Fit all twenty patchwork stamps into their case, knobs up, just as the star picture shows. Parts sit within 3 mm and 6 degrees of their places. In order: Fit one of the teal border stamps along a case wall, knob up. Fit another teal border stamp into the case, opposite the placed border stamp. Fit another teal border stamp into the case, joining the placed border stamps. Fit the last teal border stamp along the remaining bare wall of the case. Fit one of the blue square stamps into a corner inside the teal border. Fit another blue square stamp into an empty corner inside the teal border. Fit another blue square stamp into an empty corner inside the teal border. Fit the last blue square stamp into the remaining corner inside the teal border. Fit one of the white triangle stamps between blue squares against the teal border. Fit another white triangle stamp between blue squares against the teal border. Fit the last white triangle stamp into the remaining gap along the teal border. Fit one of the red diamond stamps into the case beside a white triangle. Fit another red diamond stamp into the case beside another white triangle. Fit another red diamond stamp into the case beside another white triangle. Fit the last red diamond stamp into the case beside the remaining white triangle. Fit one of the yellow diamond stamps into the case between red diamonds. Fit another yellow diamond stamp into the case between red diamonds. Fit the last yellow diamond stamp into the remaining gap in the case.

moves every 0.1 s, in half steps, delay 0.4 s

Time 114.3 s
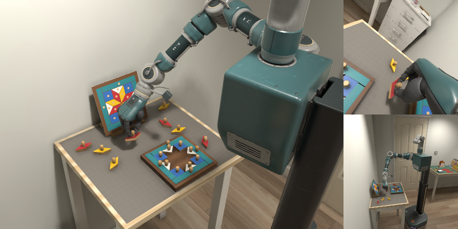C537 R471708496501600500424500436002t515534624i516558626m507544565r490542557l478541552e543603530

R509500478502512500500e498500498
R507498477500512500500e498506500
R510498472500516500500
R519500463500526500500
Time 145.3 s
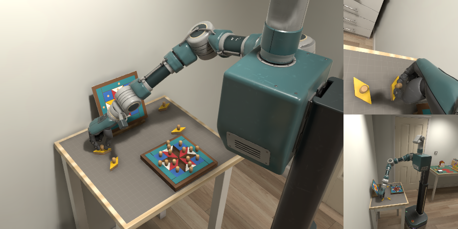C537 R442722494500600500401500488003t515532625i516558626m506543574r490540566l479539559e530626519

R501480496t501510498i501491498m500500497r500500497l500500498
R501470496m500500497l500500498
R502460498m500500497r500500497l500500498
R503456495
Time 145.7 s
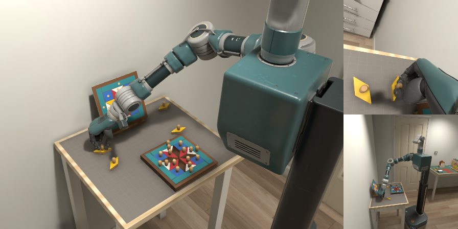C537 R442722494500600500401500488002t515532624i516557625m506543572r490540564l479540558e530626519

R519456493m500500497r500501498l501501498e519470519
R541462488e532478526
R568472482e555490534
R588484479m500501499r500501498l500501499e570502536
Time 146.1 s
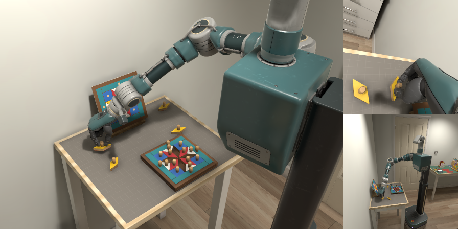C537 R442718494500600500401500488002t515533625i516557626m506544569r490540561l479540555e532623521

R596494478e578514533
R596500476500502500500e579514529
R596500476e576512523
R596500476500500500500e576508519
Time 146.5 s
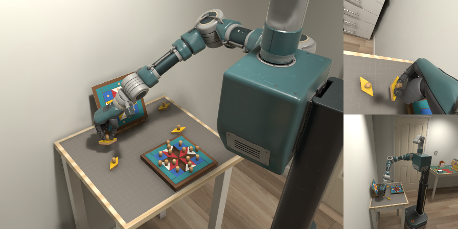C537 R448709493500600501401500488002t515533625i516557626m506544566r490541559l479540553e539619527

R596502476
R596502476
R596502476
R592504479
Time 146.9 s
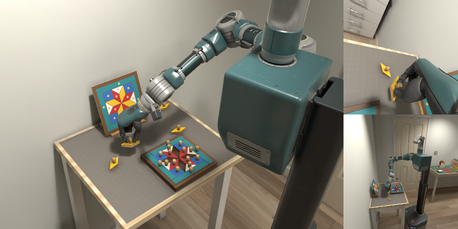C537 R472708488499600500401499489003t515533625i516557626m506545565r490541557l479541552e556622533

R574510481500502500500
R551514487
R525510492
R509504495
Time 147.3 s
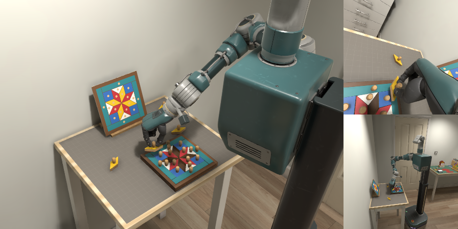C537 R490708484499600500401499489003t515533625i516557626m506545565r490541557l479541552e574625536

hold
hold
R498512498498498500500e496498501
R498524498496498503500e498506498
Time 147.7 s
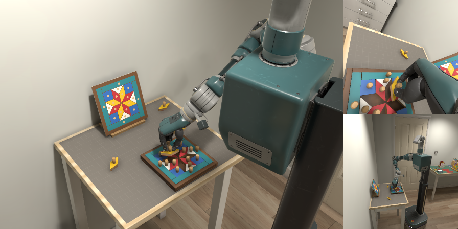C537 R504710481499600500401499490003t515533625i516557626m506545565r490541557l479541552e584627535

R498528498
R500528498
R499524496
R499520496
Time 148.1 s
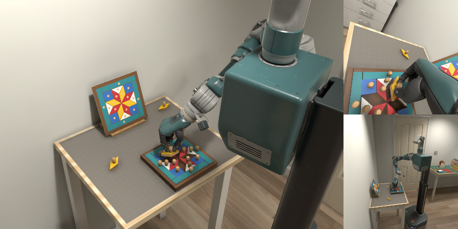C537 R504711481499600499401499489003t515533625i516557626m506545565r490541557l479541552e584627535

R501518496
R502514498
R500508498
R500502498
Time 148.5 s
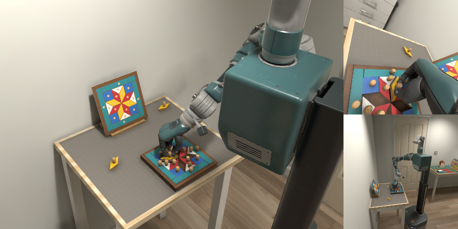C537 R504717481498600498401498489003t515533625i516557626m506545565r490541557l479541552e583630534

hold
hold
Rt501505499i501495499
R500502498t499500500i500499500
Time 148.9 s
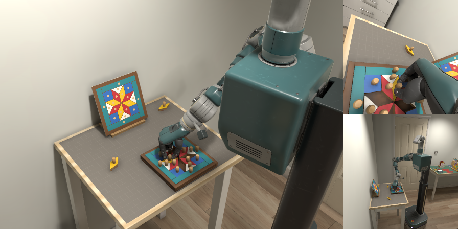C537 R504720481498600498401498489003t515533625i516557626m506545565r490541557l479541552e583633533

Rt500499500i500501500
Rt500498500i500501500
Rt500498500i500502500
R502500498t500497500i499503500
R502492498t500491500i499511499m500499503r500500502l500499502
R501480496t500489499i499511498m500499505r500500504l500498503
R499468496t501494499i500507499m500501504r500499503l501498503
R502462498t500501500i500502500m500501504r500500502l501498503
R506460497500492500500m500500502r500500502l501499503
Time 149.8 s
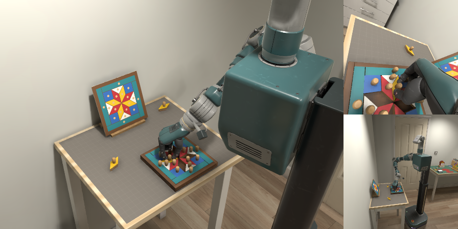C537 R504720481498600498401498489008t515530625i515560627m506545565r490541558l479541552e583633533

R512464496500484500500t500503500i500499500m500500502r500500502l500500502e510458511
R516478498502476500500m500500502r500500502l500500502
R521492495502468498500r500500502
R525498494500464498500r500500502
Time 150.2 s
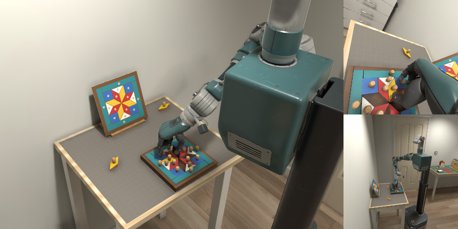C537 R504713481498600498401498488019t515523624i515569625m506545571r490541561l479539556e584629534

R526500496500464498500m500499501l500501501
R526500496502464500500r500499501
R525500494502462500500m500499501e479456505
R525500494500462498500r500500501e468450505
